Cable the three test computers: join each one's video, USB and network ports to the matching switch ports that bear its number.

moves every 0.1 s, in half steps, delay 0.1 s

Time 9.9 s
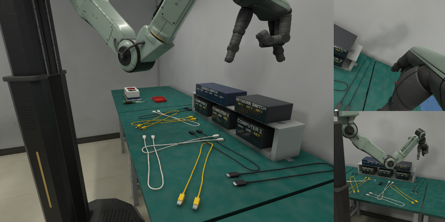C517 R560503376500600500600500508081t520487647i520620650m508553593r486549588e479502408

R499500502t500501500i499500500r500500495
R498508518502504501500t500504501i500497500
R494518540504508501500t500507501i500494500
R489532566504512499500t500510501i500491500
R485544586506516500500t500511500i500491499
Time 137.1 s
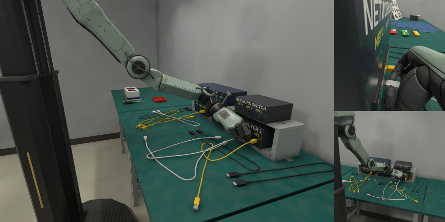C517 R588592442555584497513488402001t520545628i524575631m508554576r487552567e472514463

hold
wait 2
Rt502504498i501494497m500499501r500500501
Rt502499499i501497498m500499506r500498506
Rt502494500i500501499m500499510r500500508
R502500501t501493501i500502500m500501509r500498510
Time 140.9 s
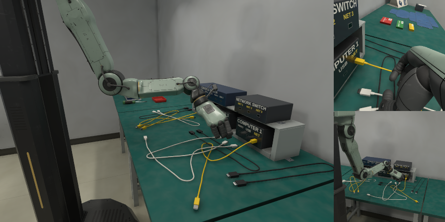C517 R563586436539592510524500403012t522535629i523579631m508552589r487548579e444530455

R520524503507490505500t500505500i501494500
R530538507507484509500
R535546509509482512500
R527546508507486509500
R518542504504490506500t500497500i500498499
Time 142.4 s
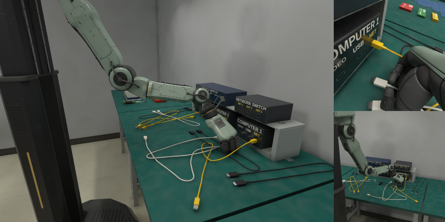C517 R571602438528593522538510408001t522542629i524570631m508552589r487548580e456525454

Rt501503498i501496498r500500499
Rt501509494i502490493m500500497r500500497
Rt502515490i503484489m500499496r500500496
Rt502518490i504482489m500500496r500500496
Rt502516492i502483490m500500496r500500497
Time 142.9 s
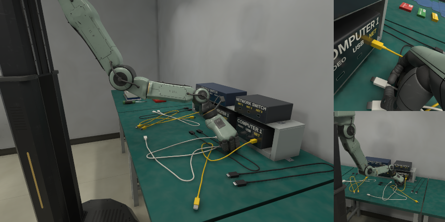C517 R571602438528593522538510408000t523542629i525570632m508552587r487548577e456525454

Rm500500496r500500497
Rm500500496r500500497
Rm500500496r500501497
Rm500500496r500501497
Rt503513493i499485490m500500496r500501497
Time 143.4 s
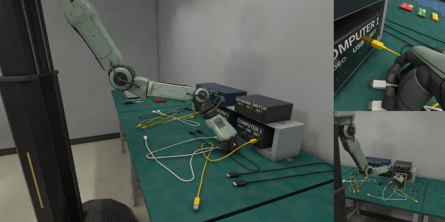C517 R571602438528593522538510408000t521543629i528570633m508552580r487549572e456525454

Rt504509496i499489493m500501497r500501497
Rt502505498i500494497
Rm500502499r500502499
Rr500502499
hold
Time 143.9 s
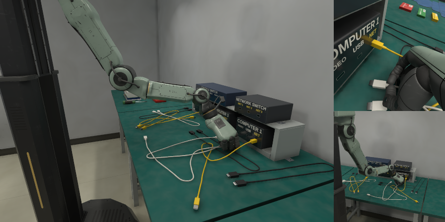C517 R571602438528593522538510408000t520547627i525565630m508553576r487551568e456525454

Rt503506498
Rt503509496i502490495
Rt503510495i502490494
Rt503511495i502489494
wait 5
R500496500
R500492500t503511495
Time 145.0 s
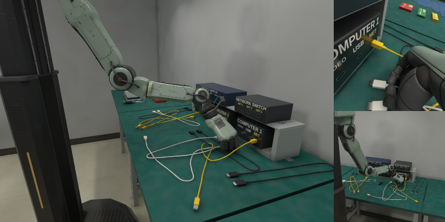C517 R571602438528593522538510408000t521547627i525564630m508554576r487552567e456525454

R500490500
R500488500
R500486500i502489493
R498486499
R498492499
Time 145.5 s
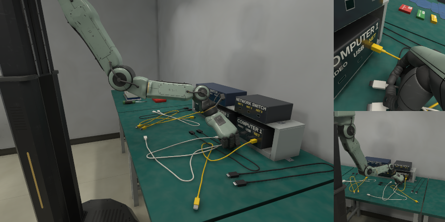C517 R571599438528593522538510408000t520547627i525564630m508554576r487552567e455525454

hold
hold
hold
hold
R502494501503504497500
R503490499506508496500
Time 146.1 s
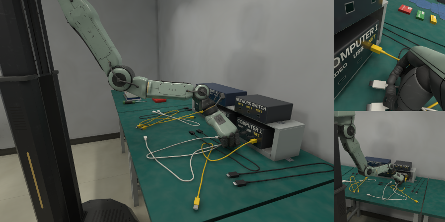C517 R571598438528593522538510408000t520547627i525564630m508554576r487552567e455525454

R503486497509514493500
R506482496510518489500
R510484497510520489500
R513486500508520490500
R515488501508516490500
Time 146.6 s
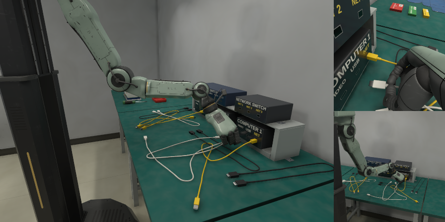C517 R573594438539589525526515405000t521547627i525564630m508554576r487552567e454526453

R513492500507514492500
R511496500505510493500
R508496501502508494500
hold
hold
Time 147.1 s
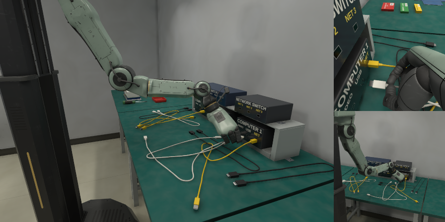C517 R576592438548584524515519403000t521547627i525564630m508554576r487552567e456525454

hold
hold
hold
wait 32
R499500497
R486500493
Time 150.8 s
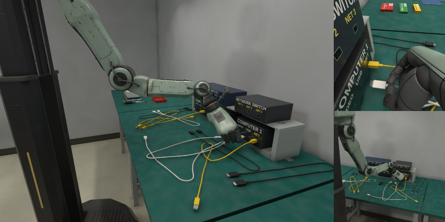C517 R577592438549584524515519403000t521547627i525564630m508554576r487552567e456525454

R467502486500502500500
R449504477499510502500
R438504471496520505500
R443504470493528508500t504513494i503487493
R452504474492534510500t504515492i503485490
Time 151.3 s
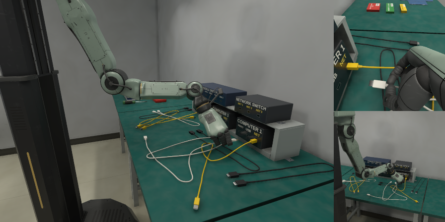C517 R564592432549586517504517402000t520547627i525564630m508554576r487552567e447529454

R456504475492536510500t505518490i504483488
R456502475494536511500t505520488i504480486
R456502475493536512500t505522486i505478484
R458502476495536513500t506524484i506476482
R456504475495536513500t505524484i505477483
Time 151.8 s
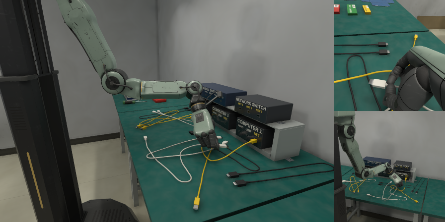C517 R551593424542591496470510405000t521548627i525563630m508554576r487552567e447529455

R458506476495534513500
R465512479498530510500
R472518483499524508500
R484524490500514506500
R497524497
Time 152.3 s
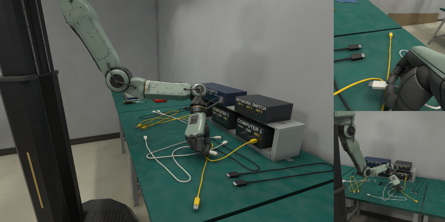C517 R541597417531594484445504417000t521549628i525563630m508554576r487552567e452527454

R500514500t505525484
R499504502
hold
Rt506525483i506476482
hold
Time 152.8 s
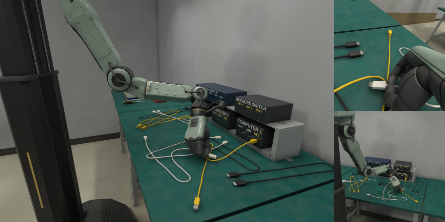C517 R541600417530594484444504417000t521549628i525563631m508554576r487552567e454526454

Rt505523484i505478483m500500501r500500501
R500502500t504512492i503489491m500498504r500498504
R500504500t502496499i500505498m500498509r500499507
R501504498t501488500i498513500r500498509
Rt502488501i498513501
R500500500m500500503r500498505
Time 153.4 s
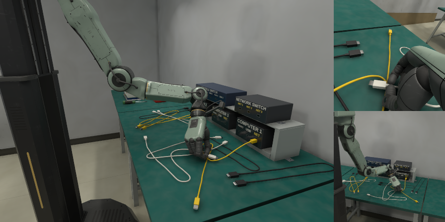C517 R541601417530594484444504417000t522544627i525569629m508552584r487550575e454526454

Ri499503500m500500505
Rt500499500
Rt500501500i500499500
Rt500501500
hold
hold
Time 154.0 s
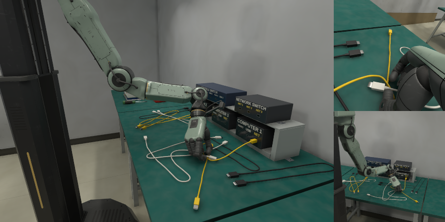C517 R541601417530594484444504417009t522536629i523577631m508552589r487548579e454526454

R509498499497494501500
R518500496497486501500
R523502496497484501500
R518502496497486501500
R511504498
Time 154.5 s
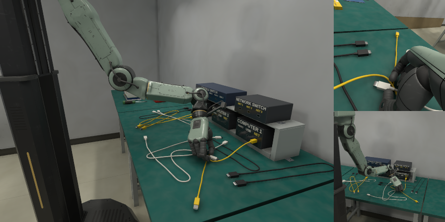C517 R545601417531594485452502412009t522536629i523577631m508552589r487548579e455525454

R504508499500496500500
R500508500
R498506499
hold
hold
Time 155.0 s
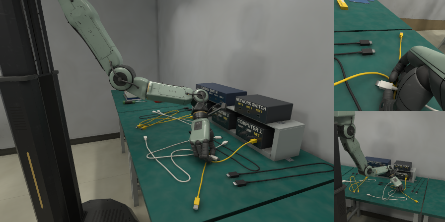C517 R546602416531594486455501411009t522536629i524576630m508552589r487548579e456525454

R502498501
R503494499
R505496498
R508500496
R505504498
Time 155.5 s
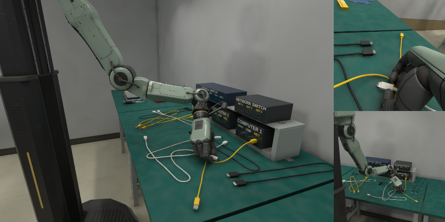C517 R547601416531594486455501411009t522536629i523577631m508552589r487548579e456525454

R501506498
R500504500
hold
hold
Rt500502500i500497501
Rt500504500i500496501
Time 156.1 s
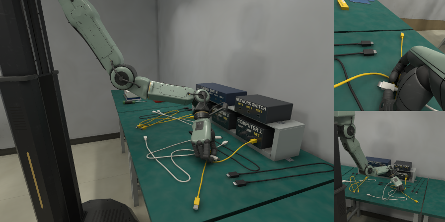C517 R547602416531594486455501411009t522536629i524576630m508552589r487548579e457524454

Ri501495500
R502504501t500500499i500498499
Rt500503498i501495498m500500498r500500498
Rt501507496i502492496m500499496r500500496
Rt501509497i502490496
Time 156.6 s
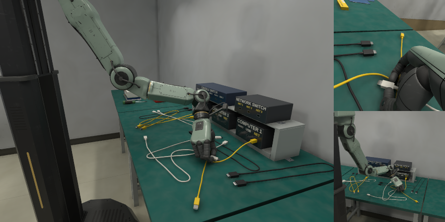C517 R547602415531594486455501411003t522540628i524573630m508552588r487548578e457524454

Rt501508497m500500496r500500496
Rm500500496r500500497
Rt501508497i501491496m500500496r500500497
Ri501490496m500500496r500501497
Rm500500496r500501497
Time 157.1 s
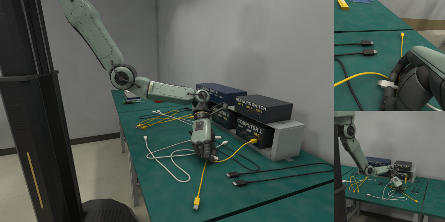C517 R547602416531594486455501411001t523542628i524572630m508552581r487548572e457524454

hold
Rt501509496m500501497r500501497
hold
hold
R500494500m500502499r500502499
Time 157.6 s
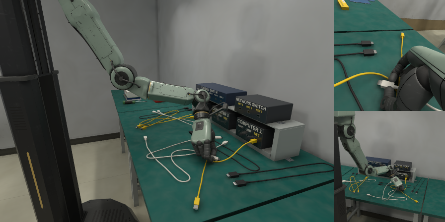C517 R547602416531594486455501411001t522542628i524572630m508553577r487550568e457524454

R502484501500498500500
R507482492500490500500
R513484483498480499500
R516492480499474497500
R518498481501474498500
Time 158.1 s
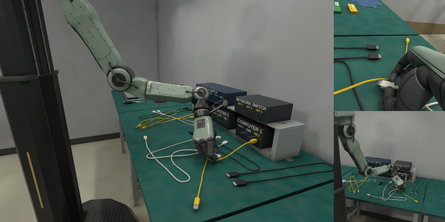C517 R549598414533594489465501406002t522541628i524571630m508554576r487552567e455526453

R515500482501476498500
R512500485499480497500
R509500488499486497500
R507498492499490497500
hold
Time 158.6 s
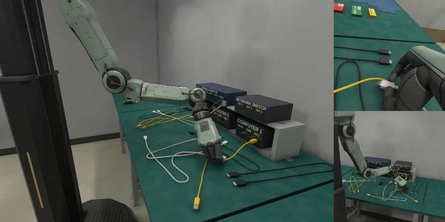C517 R553598410535593495483502401002t522541628i524571630m508554576r487552567e451527451

R501500498500498500500
hold
hold
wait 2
R500498506
R502496513500498500500
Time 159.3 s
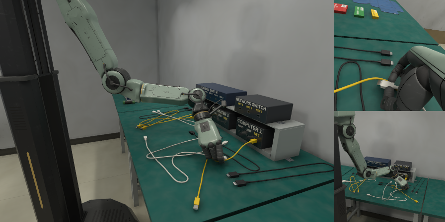C517 R553598409536593496485501401002t522541628i524571630m508554576r487552567e450528450

R501492522500494500500
R501488526500492500500
R504488525500494500500
R503490520500496500500
R501494515500496500500
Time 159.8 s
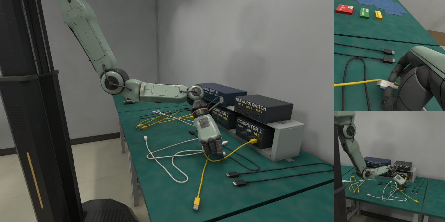C517 R554596415536593497489501401002t522541628i524571630m508554576r487552567e448528452

R501496509
R501498504502498501500
hold
R500500500500500500500
hold
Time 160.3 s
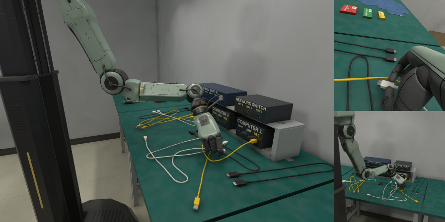C517 R554595417536593499492502400002t522541628i524571630m508554576r487552567e447529453

R501500498
R499500491500496500500
R497500480499490497500
R495502468499482496500
R492504463499480496500
R493518472501486496500
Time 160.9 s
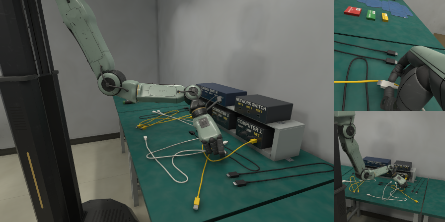C517 R554595413537593501499501400002t522541628i524571630m508554576r487552567e444530451

R497528484501492496500
R498520493499496497500
hold
R500500500
hold
